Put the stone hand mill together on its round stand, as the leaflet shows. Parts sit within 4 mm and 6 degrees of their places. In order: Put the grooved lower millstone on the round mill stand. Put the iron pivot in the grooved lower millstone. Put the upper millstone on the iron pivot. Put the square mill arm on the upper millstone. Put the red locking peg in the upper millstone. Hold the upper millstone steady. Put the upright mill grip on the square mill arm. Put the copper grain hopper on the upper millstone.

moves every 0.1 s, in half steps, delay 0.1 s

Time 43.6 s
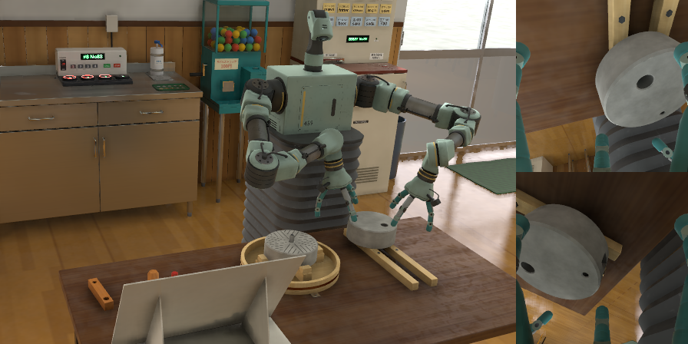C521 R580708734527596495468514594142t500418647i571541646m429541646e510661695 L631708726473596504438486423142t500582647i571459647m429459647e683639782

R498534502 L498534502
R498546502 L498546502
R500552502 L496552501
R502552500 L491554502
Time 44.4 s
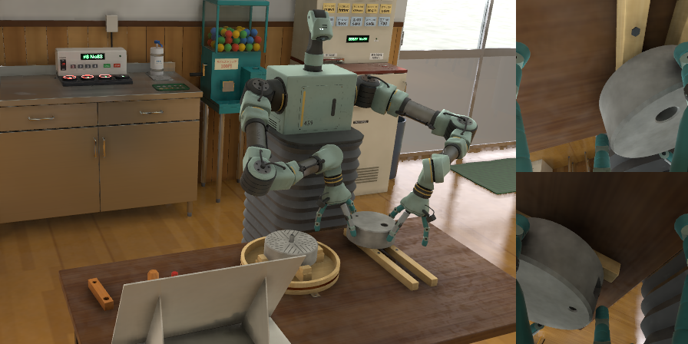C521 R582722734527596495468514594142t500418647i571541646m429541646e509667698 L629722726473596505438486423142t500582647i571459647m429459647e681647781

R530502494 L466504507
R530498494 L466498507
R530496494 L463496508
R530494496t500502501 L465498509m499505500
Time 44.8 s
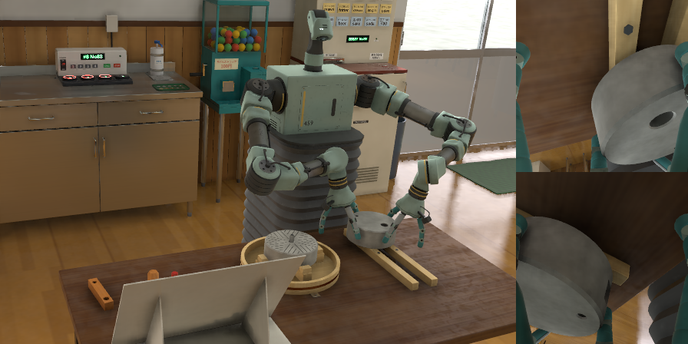C521 R586723733526596496469513594142t500416646i571541646m432548645e512667698 L626723726473596504439486422142t500583646i571459647m432451646e680648780

R527494498t500503501m497491501 L467498511
Rt500504502m495488502 L471500510t500497501m495511501
Rt500505502m494486502 Lt500497501m492513501
R523494499m493485502 Lt500496501m491515501
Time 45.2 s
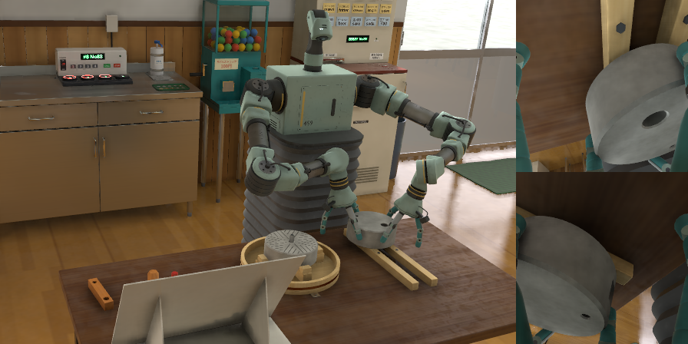C521 R586723732527596496469513594142t500415645i571541646m433551645e511667698 L625723725472596504439486422142t500584646i571459647m436447646e680649780

Rt500506502m494483502 Lm490517501
Rt500507503m494482502 Lm490518501
Rt500508503m494480502 L475498511t500495502m489520501
Rm493479501 Lm489521501
Rt500509503m493478501 Lm488522500
R523492499m492477501 L475496511t500494503m488523500
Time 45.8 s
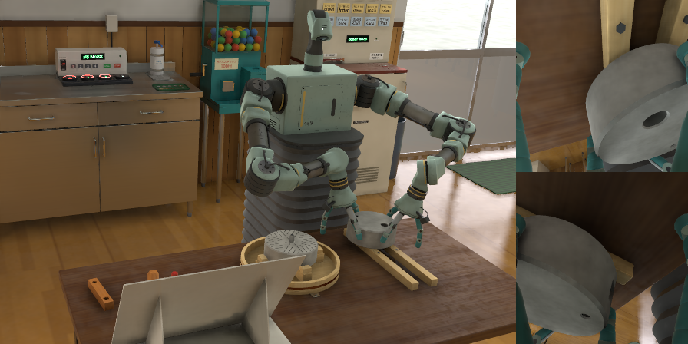C521 R586723733528596496468513594142t500415645i571541646m433549646e511668698 L625723725472596504438485423142t500585645i571459647m434449646e680649780

R523490499t500510504m491476501 L475494511t500493503m488524500
R523482499t500511504m491475501 L473486510m487525500
R523474499m491475501 L473478512t500492503m487526499
R523460497t500512505m491474501 L471464510t500491503m486527499
R520444492498496500500t500513505m490473501 L468448507500498498500t500491504m486528499
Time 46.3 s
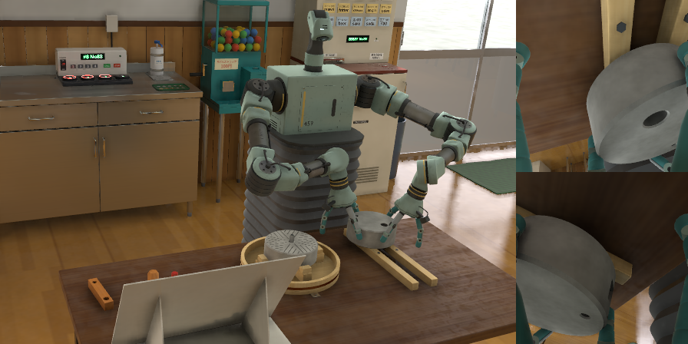C521 R586722733526597497467512594142t500416646i571541646m432549645e512667697 L625722726472596505438486423142t500584646i571459647m434449645e680648780

R514424485497496497500m490471501 L462430504500496498500m485530499
R505412477497492495500t500512504m491469501 L455416498500492500500t500492503m485532499
R493406468497490495500t500512504m492467501 L444410495500488500500m485534499
R483404457497484495500m492465501 L435408489500482500500m486535499
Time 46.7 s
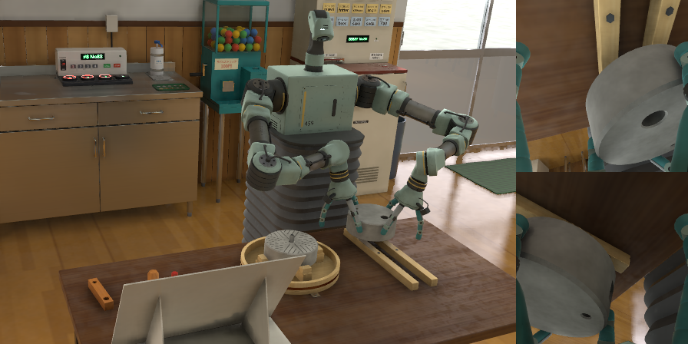C521 R584714732526597498464512593142t500417646i571541646m430550645e511662695 L624714725473596504440486422142t500582647i571459647m432448645e681645779

R473406447497480497500t500512504m492464501 L423412485502478500500m486536499
R465410439497476495500m492463500 L416416481502474498500m487536500
R458418433499472496500t500513504m491462500 L407422477500470498500m487537500
R451428427499470496500m491460500 L399432473500468498500m487537500
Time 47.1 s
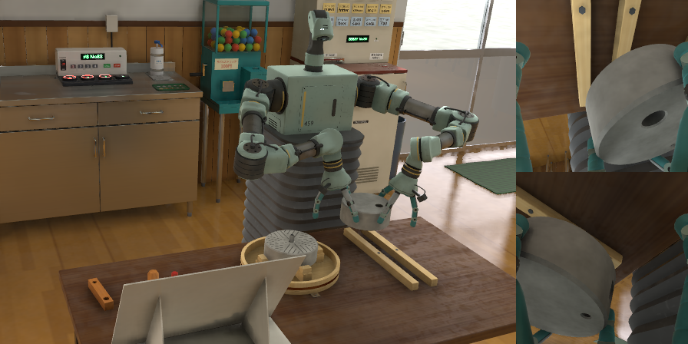C521 R575702722526596501452512587142t500417646i571541646m432550645e497650692 L615702722472596501451486414142t500582647i571459647m432448645e678639773

R447438424497466497500 L394444470500466500500
R446450422497466497500 L391454467500464500500m488538500
R446458422497464497500t500513504m490459500 L389462467498464500500m489538500
R445468424497464497500m491459500 L389470465498464500500
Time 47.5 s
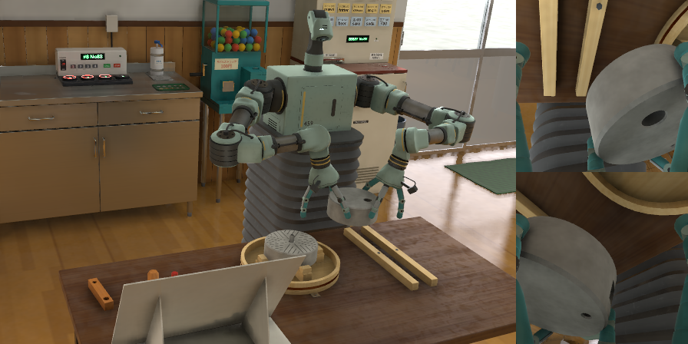C521 R563696710526596507437512577142t500418646i571541646m433550645e479643693 L602696717473596496469487406142t500582646i571459647m433448645e671639765

R447472426497462497500 L387476464498464500500t500492503m488539500
R447478426497462497500t500513504 L387480464498464500500
R448480429497462497500m490458500 L388482462498464500500
R448480431497462497500m490458501 L388482462498464500500t500491503
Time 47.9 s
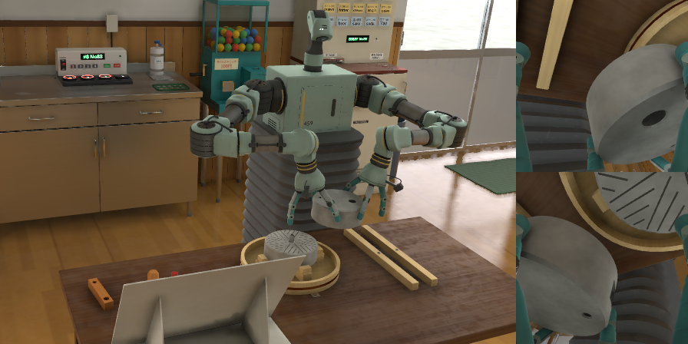C521 R551695696525596512423512563142t500418647i571541646m434551645e466639697 L587695711474596491488487401142t500583646i571459647m434449646e661641755

R450480433496462499500 L388482460498464500500m488538500
R451480436498462500500m491457501 L388482458496464499500
R451480438498462500500 L387482458496464499500t500490504m488538500
R452480440498464500500m492457501 L387482456496466499500t500489504
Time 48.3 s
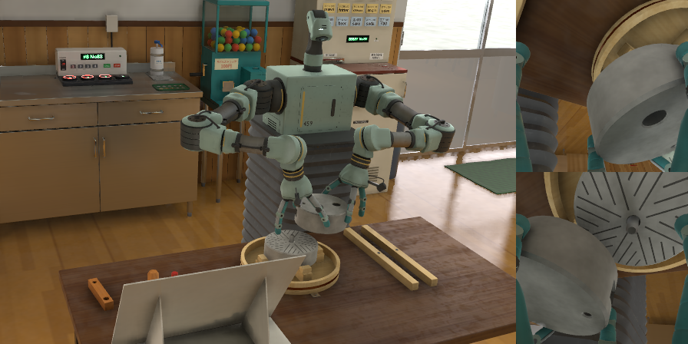C521 R540696683522596516412513546142t500418647i571541646m433551646e461635700 L572696705477596486509487401142t500584646i571459647m434449646e648642746

R453480444498464500500 L389480456498466500500
R458480449498466498500 L395480458498468500500
R464480459500470498500m492457501 L406480460498472500500
R474480470500474498500 L420480463496476501500t500488504
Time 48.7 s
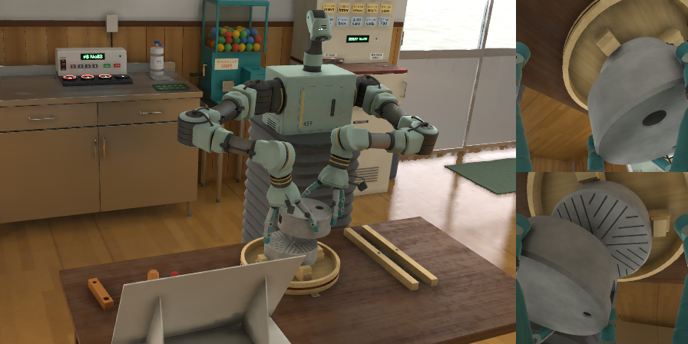C521 R531696673520596519406513530142t500418647i571541646m433551646e460633700 L559696700480596483525488404142t500583646i571459647m434449646e637643741

R486480482500480500500m493456501 L437480469496482501500m489538500
R497480493500486500500 L452478477498486502500
R507480506 L467478482t500487504
R513480513500494498500 Lm490538500
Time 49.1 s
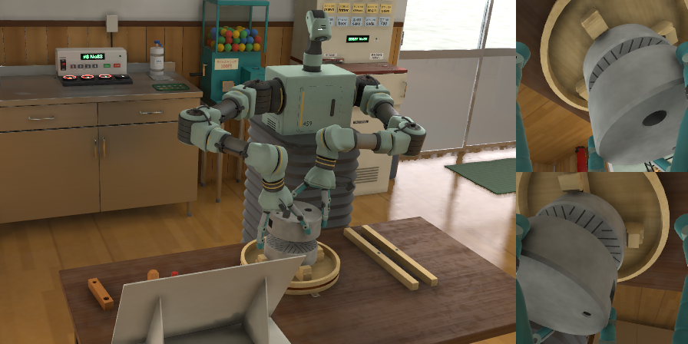C521 R525696666517596521403513520142t500418647i571541646m434551646e460631700 L550696697483597481535488407142t500583646i571459647m433450646e625642737

R516480518
Rm493456500 L488478489496500501500m490538500
Rt500513504 L488478489t500486504
hold
Lm491538501
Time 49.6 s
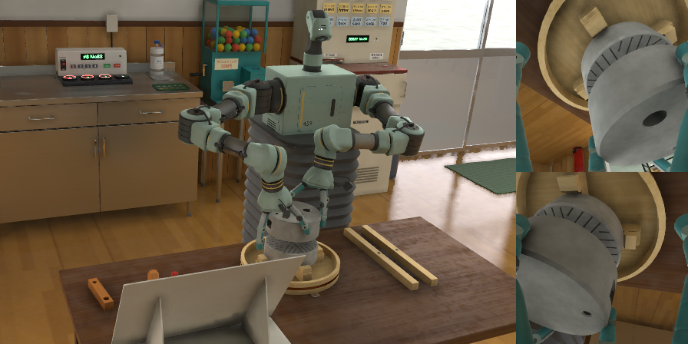C521 R525696666517596521403513518142t500418647i571541646m435550646e460631700 L550696696483597480536487407142t500583646i571459647m432450645e625642737

hold
L490478490m492539501
R520484521500502498500 L490480490496502499500t500486505
R520486521501502496500 L492482488m493539501
R520490521 L492484488
R520492521 L492486488496502499500
R520496521m491457500 L492492490m493540501
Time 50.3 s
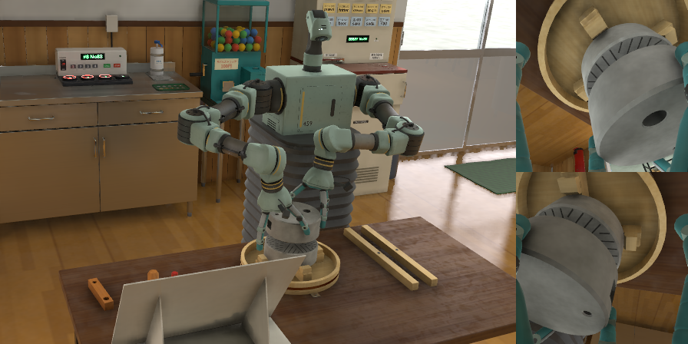C521 R525696666518596520403514519142t500418647i571541646m435550646e460632700 L550697696484597480535487407142t500583646i571459647m433450645e624642737

R520500521 L490496490
R520502521m491457501 L490498490t500485504
R520504521 L490500490
R520504521 L490500490m494540501
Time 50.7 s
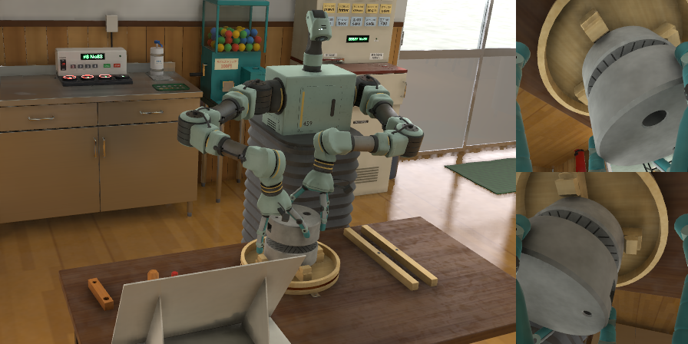C521 R525699666519596520403515519142t500418647i571541646m434550646e460634700 L551700696484597480535487407142t500582646i571459647m433450645e624644737

R520504521 L490502490m494540502
R517504522 L488502489t500485505m494540502
R517506522 L488502491496502501500
R516506522m491457500 L488500491m495541502
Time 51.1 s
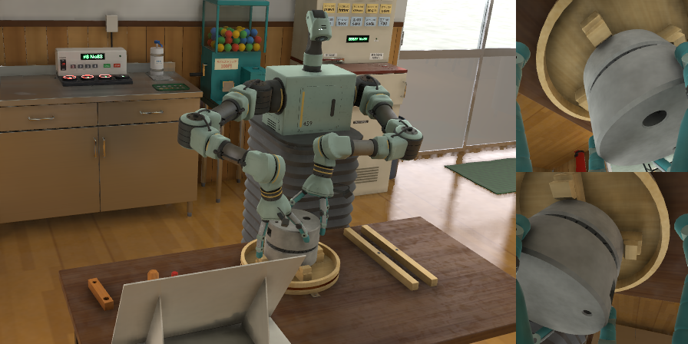C521 R525703666518596520403515520142t500418647i571541646m434550646e460635700 L551704696484597481535487407142t500583646i571459647m432450645e624647738

R514504522503502497500 L487500493
R508502518 L490498498t500484505
R503502513 L493498503498502502500m496541502
R494502507m491458499 L496498509
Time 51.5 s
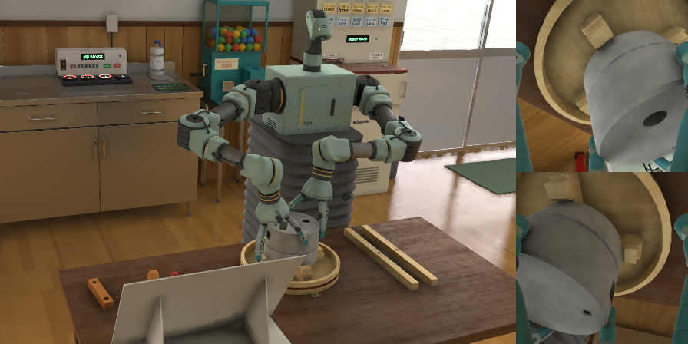C521 R524705666520596520403516520142t500417646i571541646m435549647e460637700 L550706697484596479534485407142t500584646i571459647m432452646e624648738

R487500501t500514504 L499496514
R482500496 L502494517t500480506m498539501
R483496494t500515504m495465499 L504494519
R485494493t500514504 L506492518t500480506
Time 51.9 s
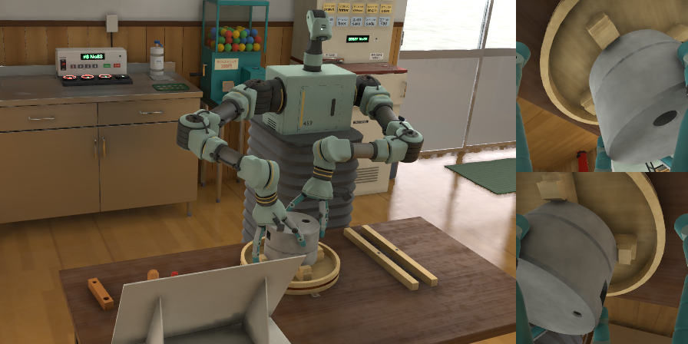C521 R521706665520596520403516519142t500418646i571541646m426536646e459637701 L551706699484596479533485407142t500584646i571459647m425464646e626649738

R489492493 L507492516m505529501
R495492495t500509503m503478501 L508490512m507525502
R499492496t500505502m506483502 L506490508m509521502
Rt500501501m507486503 Lt500489502m511517503
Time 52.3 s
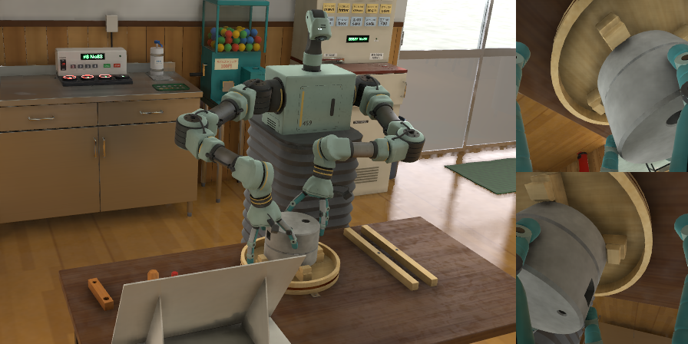C521 R518706664520596520403516519142t500427649i571541646m421526645e458637701 L552706702484597479533485407142t500574649i571459647m421473645e628649739

R504492499t500499500m508489503 Lt500493501m512514503
Rt500496498m509491503 Lt500497500m512512503
Rt500495498m510493503 Lt500499500m512510504
Rt500493498m510495504 Lt500501500m512508504
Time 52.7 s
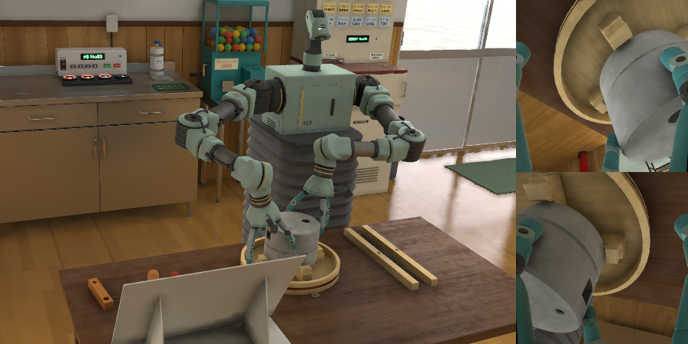C521 R518706663520596521403516519142t500426649i571541646m422525646e459636701 L552706703484596479533485407140t500572650i571459647m424474646e628649739

Rt500494498m510496503 Lt500503499m511506504
R504492501t500495498m509498503 L500492498t500504499m509504503
R503486503m508499502 L500486498t500506498m506502502
R502472502m505500502 L502472498t500506498m504500501
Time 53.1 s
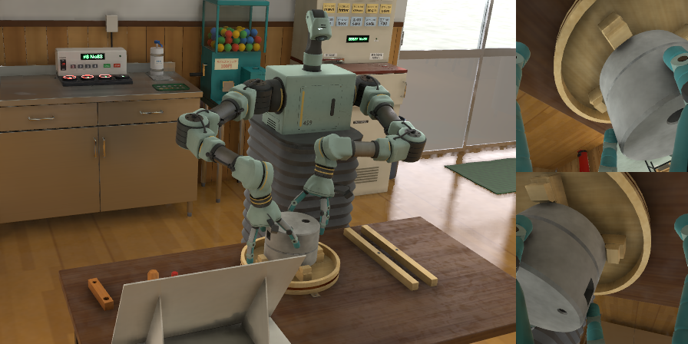C521 R519706663520596521403516520142t500419647i571541646m430528648e459636701 L552705703483596479533486407138t500575649i571459647m431473649e628648739

R501454504m502502501 L504454501t500506498m502499500
R493436505495498503500m500503500 L512442503498500498500m499497499
R480422506490492508500m498507499 L525438508m497496499
R456418504480482514500t500510500i492495500m505505497 L550444513497500493500m496494499
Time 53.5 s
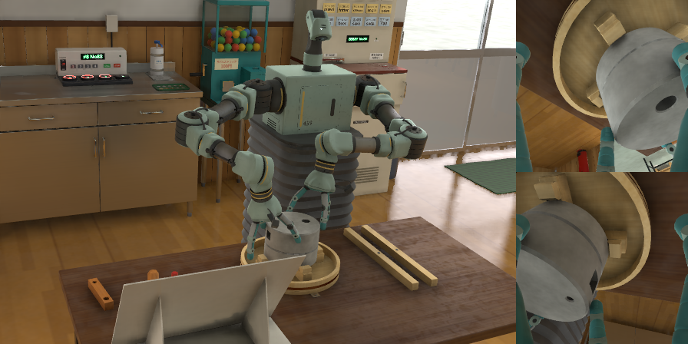C521 R518699663519596520403515520142t500418646i571541646m433531649e457632702 L553699702484596479533485407142t500581647i571459647m434470649e629643738

R431420505473470520500t500513500i489494500m508502497 L579456522496500489500m496492498
R408428506463462527500t500512500i490494500m508500498 L604470528493502484500m497492498
R392440506458456531500t500509500i490494500m509497499 L622480532494502482500
R378458505453452534500t500506500i490494500m510495500 L632486534492502482500
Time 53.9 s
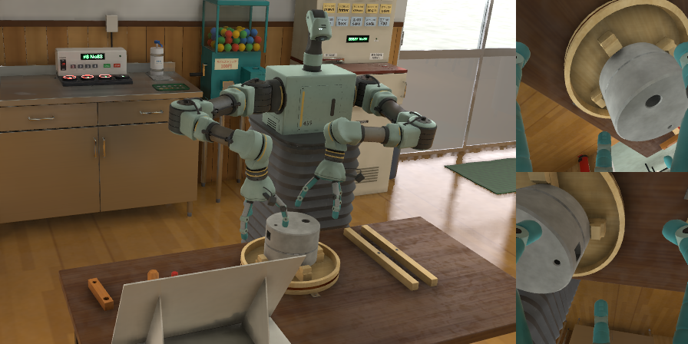C521 R507687663506600506400506502121t500431647i560535647m441534647e448624707 L565692705490597476532481407142t500582646i571459647m429461647e640636741

R370474505453450534500t500505500i490494500m510494500 L636488535492502482500
R365488506453450534500t500505500i490494500m510494500 L638490535492502482500
R363494506453452534500t500507500i490494500m510494500 L636490535494502482500m500499500
R369496507455454535500t500508500i490494500m510494500 L636490535494502480500
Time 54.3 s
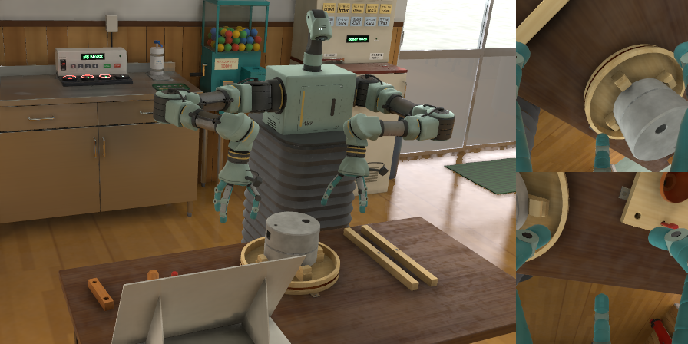C521 R485683662490597479404485476098t500439647i548527647m453527647e434624721 L587691710499596472528473408142t500582646i571459647m429460647e657630750

R379498507458456531500t500509500i490494500m510494500 L636490535494502480500
R402498507465464527500t500509500i489494500m511494500 L638490535492502480500
R427498506473474519500t500508500i489494500m511494500 L638490535492502482500
R456498504483484513500t500510500i489494500m511494500 L638490533492502482500
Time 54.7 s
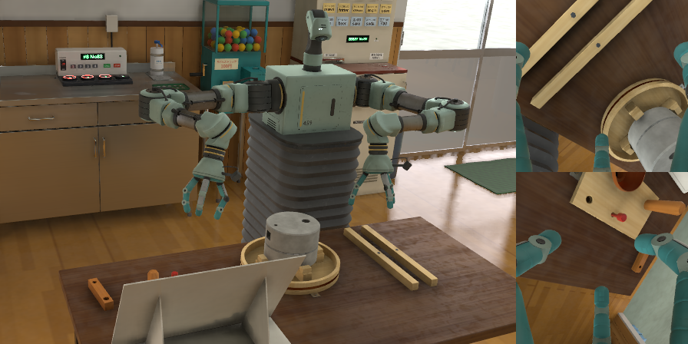C521 R466683662482587454416462460071t500450647i536520647m465520647e423628738 L610690716509594468524467409142t500582646i571459647m429459647e671626763

R479496503t500512500i495497500m505497500 L638490533492502480500
Rt500512500i495497500m504498500 L636490533492502480500
Rt500512500 L636490535492502480500
Rt500502500i494497499m506497499 L636490535492502482500
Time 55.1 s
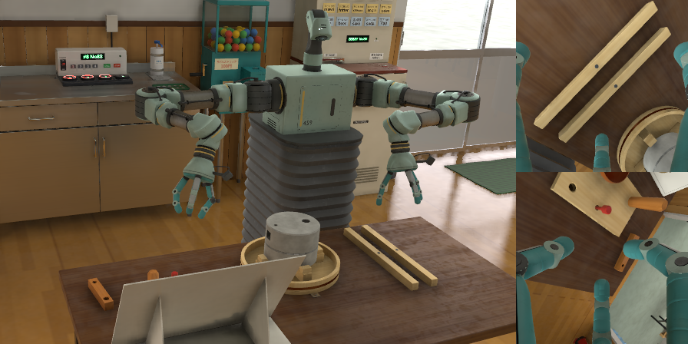C521 R461683662481584449420457458052t500462647i528516647m472516647e421629741 L630688720517592464519461410142t500582646i571459647m429459647e680623775

Rt500503500i499500500m501500500 L636488535492502482500
Rt500503499i498499499m502499499 L637490537492502480500
Rt500507498i495497498m505497498 L636490535492502480500
Rt500502500i501501500m498501500 L632492534492502482500
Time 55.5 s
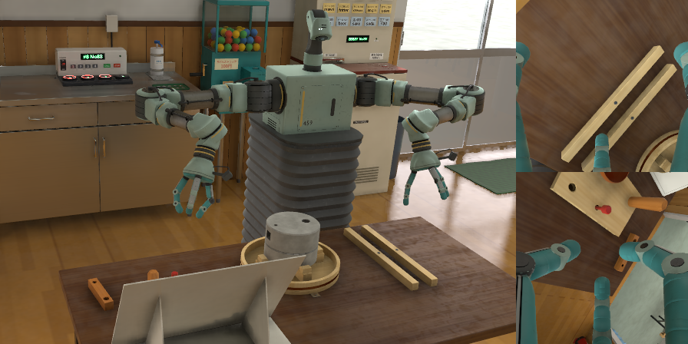C521 R461683662481584449420457458042t500469646i524514646m476514646e421629741 L655687726527587460513455412142t500582646i571459647m429459647e691622799

L620492531493500484500
L601492527495500487500
Ri502501501 L571494520496500489500
L544494512
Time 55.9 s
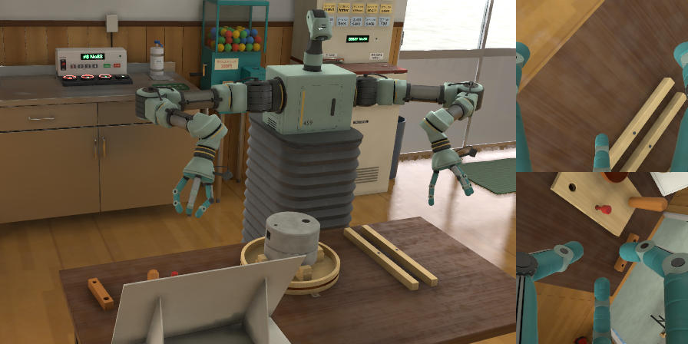C521 R462682662481584449420457458043t500470646i525515646m474515646e421629741 L674686731534583457508451413142t500582646i571459647m429459647e694623814

hold
L509498504498500498500
L502498502
hold
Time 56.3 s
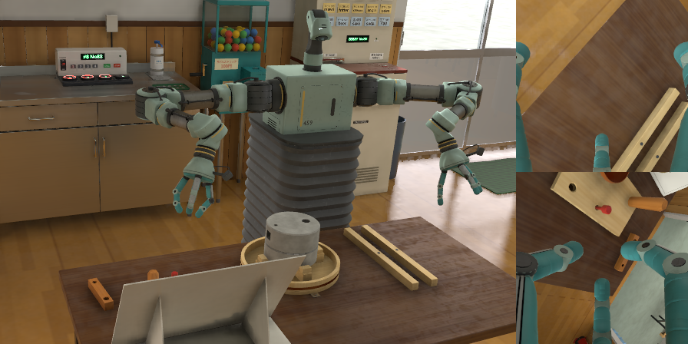C521 R461683662481584449420457458044t500470647i526515647m474515646e421629741 L678685731536582456507450414142t500582646i571459647m429459647e694624816

hold
hold
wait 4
B500497500
B500488500
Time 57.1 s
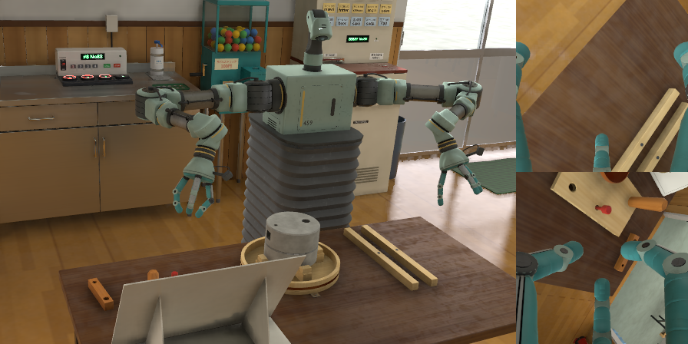C521 R462683662481584449420457458044t500470647i526515647m474515646e421629741 L678685731536582455507450414142t500582646i571459647m429459647e694624816

R500498500 B500474500
B499460500
B499449500
B499442500
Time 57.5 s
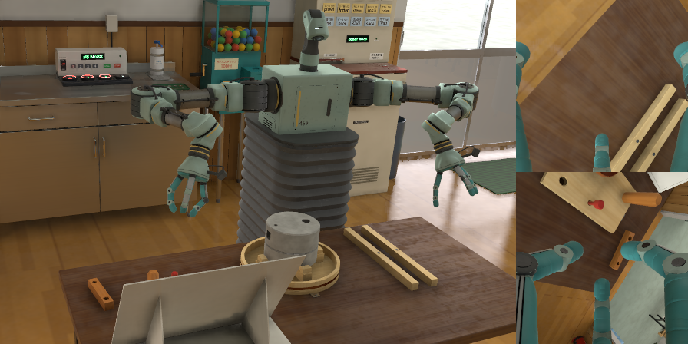C521 R453682658481584449420456458044t500470647i526515647m474515646e409629735 L669686728536582455507450414142t500582646i571459647m429459647e681624810

B499438500
B499438500
B499443500
B499451500
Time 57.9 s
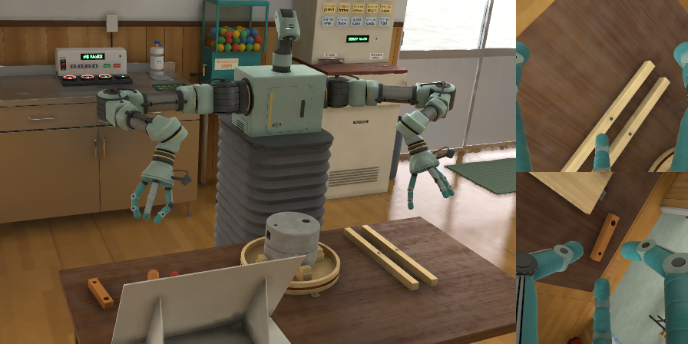C521 R429683648482584449420457458044t500470647i526515647m474515646e387629726 L645685717537582456507450414142t500582646i571459647m429459647e659624801

B499462500
B499475500
hold
hold
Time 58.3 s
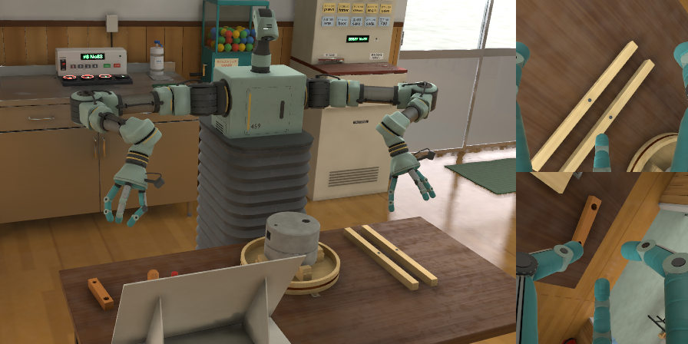C521 R416683642482584449420457458044t500470647i526515647m474515646e376629721 L632685712537582456507450414142t500582646i571459647m429459647e649624797

hold
hold
hold
hold
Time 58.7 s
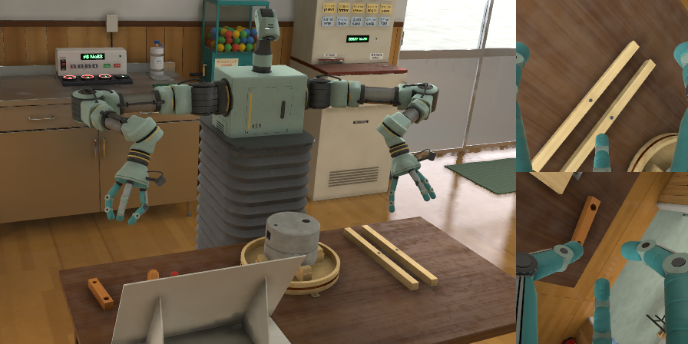C521 R418682643481584449420456458044t500470647i526515647m474515646e377629721 L634686713536582455507450414142t500582646i571459647m429459647e649624797

hold
hold
hold
R502496502
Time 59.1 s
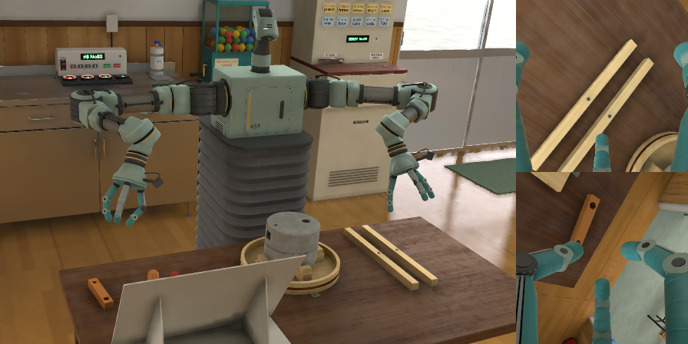C521 R416683643482584449420457458044t500470647i526515647m474515646e377629721 L633685712536582455507450414142t500582646i571459647m429459647e649624797

R498506498
R494518490498500502500
R491542477
R486562464496500501500
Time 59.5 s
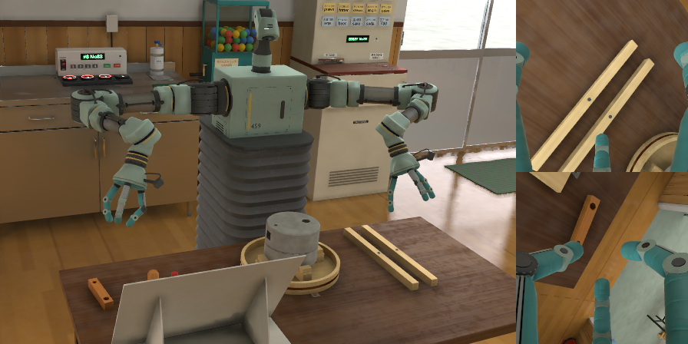C521 R416684642481584448420456458044t500470647i526515647m474515646e377629721 L633685712536582455507450414142t500582646i571459647m429459647e649624797

R482584451498500500500 L500498502
R476598441502500498500
R476604435513500495500
R474606435527500490500
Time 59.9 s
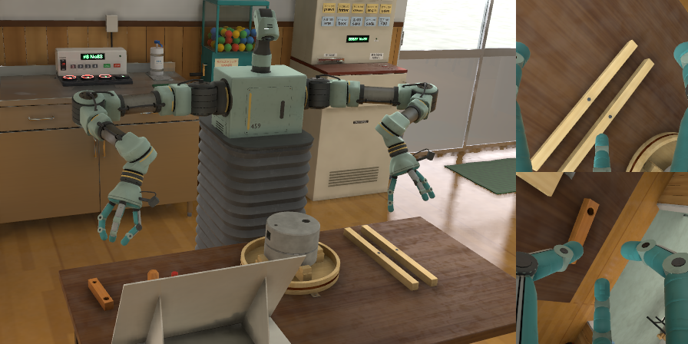C521 R413698633481584449420457459044t500470647i526515647m474515646e381630714 L633685712536582455507450414142t500582646i571459647m429459647e649624797

R474594441540500485500
R477580448551500483500
R483560457552500481500
R489542467547500482500
